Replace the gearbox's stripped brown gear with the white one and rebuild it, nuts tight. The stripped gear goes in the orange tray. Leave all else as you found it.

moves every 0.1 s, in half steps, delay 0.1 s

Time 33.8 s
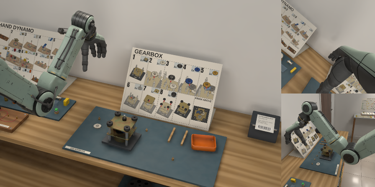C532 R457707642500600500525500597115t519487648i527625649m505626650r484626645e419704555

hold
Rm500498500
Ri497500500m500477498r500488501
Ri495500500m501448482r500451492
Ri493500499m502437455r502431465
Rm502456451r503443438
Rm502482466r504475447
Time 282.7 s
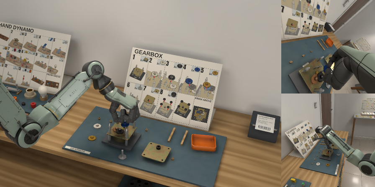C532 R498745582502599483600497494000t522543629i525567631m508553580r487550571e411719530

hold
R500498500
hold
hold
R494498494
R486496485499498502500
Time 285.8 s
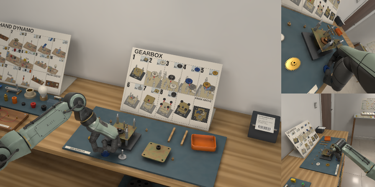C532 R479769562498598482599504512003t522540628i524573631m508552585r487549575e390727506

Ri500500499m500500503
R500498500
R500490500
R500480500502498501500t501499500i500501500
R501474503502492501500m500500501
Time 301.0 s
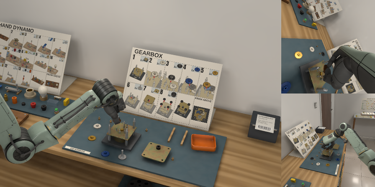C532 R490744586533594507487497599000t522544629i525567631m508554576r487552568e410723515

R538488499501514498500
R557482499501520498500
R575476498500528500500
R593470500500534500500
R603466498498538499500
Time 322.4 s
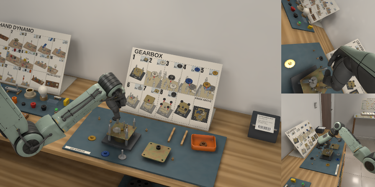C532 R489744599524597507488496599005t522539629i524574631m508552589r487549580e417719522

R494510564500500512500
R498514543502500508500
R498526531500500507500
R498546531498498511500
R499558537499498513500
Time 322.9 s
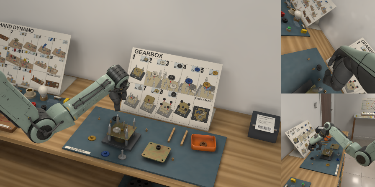C532 R488748615512599505488497599005t522539629i524574631m508552589r487549580e424714532

R501564538499500513500
R499554532500500512500
R499536521499500509500
R498518511
R498506503
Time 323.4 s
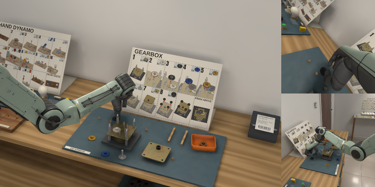C532 R487763624500600503487497599005t522539629i524574631m508552589r487549580e430708538

R498502499
hold
hold
hold
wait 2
R500510500t500501500i500499500
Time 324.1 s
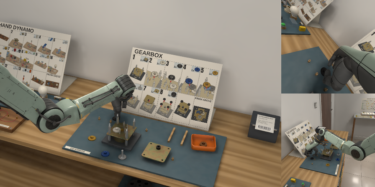C532 R487764624500600503488497599005t522539629i524574631m508552589r487549580e430708538

R503522499t500504499i500497499m500500499r500500499
R503524499t500501500i500499500m500501500r500500501
R500520500t500502499i500498499m500500499r500500499
Rt500499500i500500501m500500501r500500501
R498502499t501500500i500499500r500500499
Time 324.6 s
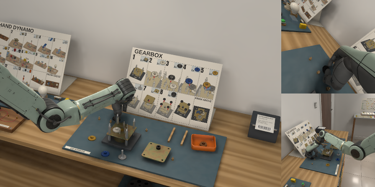C532 R487769624500600503488497599002t522541628i524572630m508552589r487549580e430708539

Rt500500501r500500501
Rt500504500i501495500
hold
Rt500504500i500495500
Rt500503500i500495500
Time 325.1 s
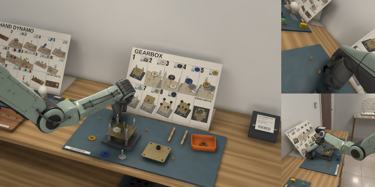C532 R487769624500600503488497599000t522544628i525568631m508552590r487549580e430708538

Rt500499500i500499500
Rt501501498i501497498m500500498r500500498
R500502500t501504497i501496496m500499496r500500496
Rt501505497i501495497
R500496500t501506497m500500496r500500496
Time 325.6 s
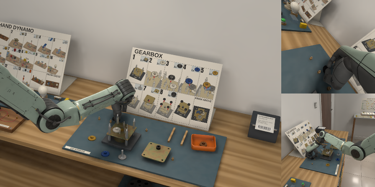C532 R487769624500600503488497599000t522543628i525567631m508552588r487549578e430708538

R500490500m500500496r500500497
R500486500t500506498m500500496r500500497
R500482500m500500496r500500497
R500480500
R500478500i501494497m500500496r500501497
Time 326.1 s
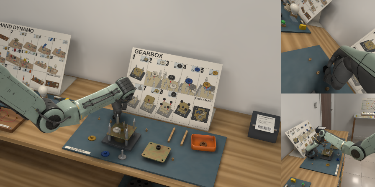C532 R487766624500600503488497599000t522544628i525567631m508552581r487549573e430708538

R500482500
R499488502t501506497m500501497r500501497
R499494502
R500498500m500502499r500501498
hold
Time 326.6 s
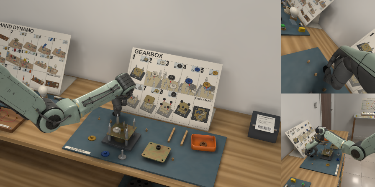C532 R487762624500600503488497599000t522544629i525567631m508553576r487550568e430708538

hold
R500492496
R503484488
R504470477
R504456465
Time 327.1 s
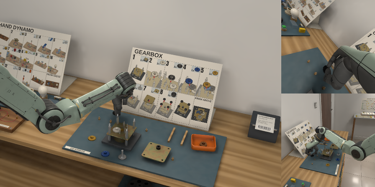C532 R487759622500600503488497599000t522544629i525567631m508554576r487551567e430708538

R507442453
R509436442
R510442436
R510456432
R512476426498498503500
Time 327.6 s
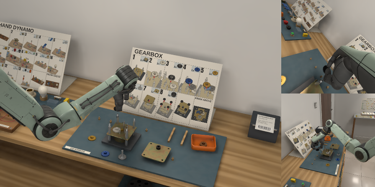C532 R490744608501600504488496599000t522544629i525567631m508554576r487551567e429711531

R512494421
R513510419
R511522423
R509526438
R506524455
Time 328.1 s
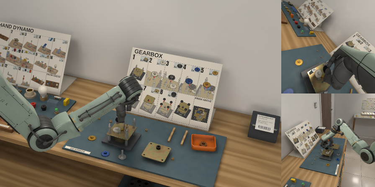C532 R492745586499600504487496599000t522544629i525567631m508554576r487551567e428715522

R504518477
R501514494
R500510500
hold
hold
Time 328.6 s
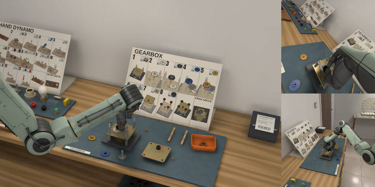C532 R493749582499600503487497599000t522544629i525567631m508554576r487551567e427716519

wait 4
R499500497
R499504497
R498508499498500499500
R500508500
R500508500
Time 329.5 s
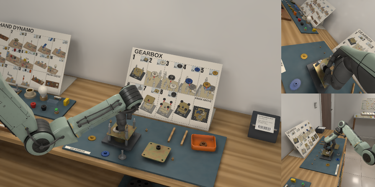C532 R493750582499600502487498599000t522544629i525567631m508554576r487551567e426716519

R500510500
R500510500
R500510500
R500512500
R498512499
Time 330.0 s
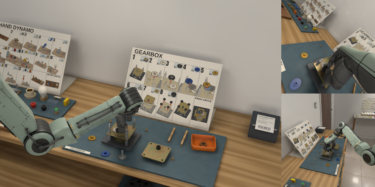C532 R493752582500600502487498599000t522544629i525567630m508554576r487551567e426716518

R500500500
R500498500
hold
hold
hold
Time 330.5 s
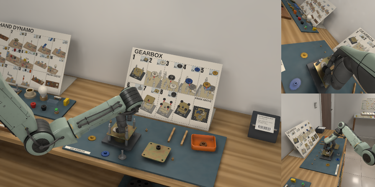C532 R493752582499600502487498599000t522544628i525566630m508554576r487551567e426716519

hold
Rt501504498i501497499r500501500
Rt500501500i500499500r500501500
Rt500499500i500501500r500499500
Rr500499500
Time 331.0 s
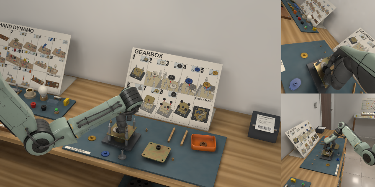C532 R493752582499600502487498599000t522544629i525567631m508554576r487551567e426716519

Rt500498500i500502500
Rt500498500
Rt500496500i499505500m500499502r500500502
Ri499505500m500499507r500499506
Rt500498500m500498509r500497507
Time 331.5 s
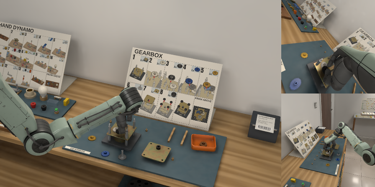C532 R493752582499600502487498599002t522540629i524571631m508553577r487550569e426716518

Rm500499508r500498508
R500496500m500500506r500500506
R500488500
R498482499i500501500r500500502
R494484494500504500500m499500501
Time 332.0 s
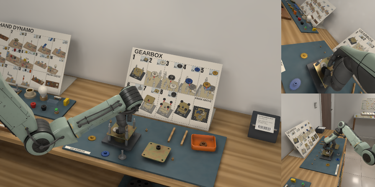C532 R493751582499600502487498599004t522539628i524573631m508552588r487549579e426716519

R492490490500510500500
R491496488499520497500m500500501
R490498485498532496500
R484504479496544495500
R479506476497550493500
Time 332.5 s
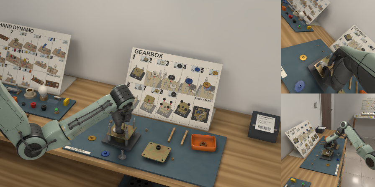C532 R491749578502600501507499600005t522539629i524574631m508552589r487548579e420719516

R477508472497554493500
R478508471496554495500
R480510472496554495500
R480512474495554492500
R479516476495554492500
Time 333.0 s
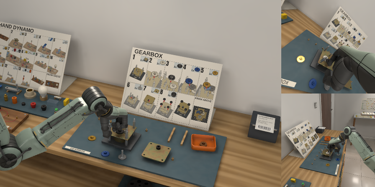C532 R485751570506600495556501583005t522539629i524574631m508552589r487548579e400726509

R481522477496554495500
R486528480496554495500
R489532484494552494500
R489532487495552492500
R490530489497550493500
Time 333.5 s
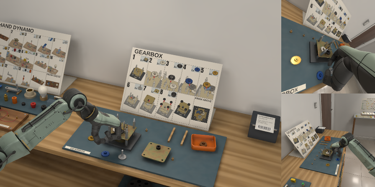C532 R481758564507599488590499544005t522539629i524574631m508552589r487548579e388727504

R493524491496542495500
R495520492497532498500
R496514495498520499500
R497506498498512499500
R498502499
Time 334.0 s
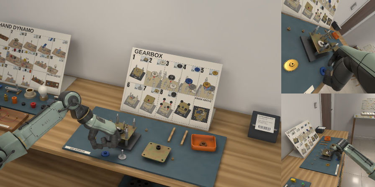C532 R479764562506598484599497514005t522539629i524574631m508552589r487548579e387727504

hold
hold
hold
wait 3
R500510500t500501500i500498500
R500522500t500502499i500498499m500500499
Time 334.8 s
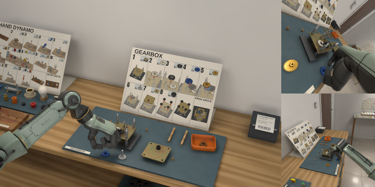C532 R479764562506598483599497513005t522539629i524574631m508552589r487548579e387727504

R500524500t500501500i500499500m500501500
R500520500i500499500
R500510500t501503499i501497499m500500498r500501498
Rt500499500i500499500m500500501r500501500
Rt500500501m500500501r500500501
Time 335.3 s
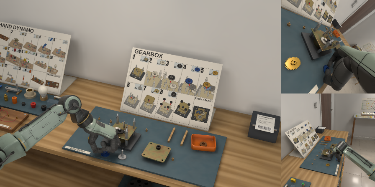C532 R479769562505598483599497512001t522541628i524571630m508553588r487549578e386727504

Rt500502501i500498501
Rt500504500i500495500
Rt500505500i501495500
Rt500504500i501495500
Rt500499500i500499500
R500502500t500501498i500497498m500500499r500500499
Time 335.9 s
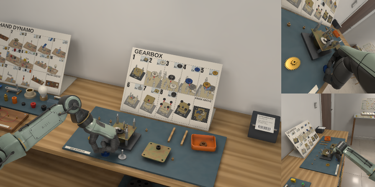C532 R479769562506598483599497513000t522544629i525568631m508553589r487548580e386727504

Rt501504497i501496497m500500496r500500496
Rt501506497i501495497
R499498502m500500496r500500496
R499494502i501494497m500500496r500500497
R500488500m500500496r500500497
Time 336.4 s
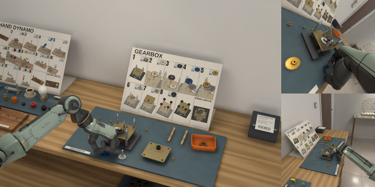C532 R479769562505598483599497513000t522544629i525567631m508553585r487548576e387727504

R500484500m500500496r500500497
R500480500m500500496r500501497
R500478500
R500480500m500500497r500501497
R500484500
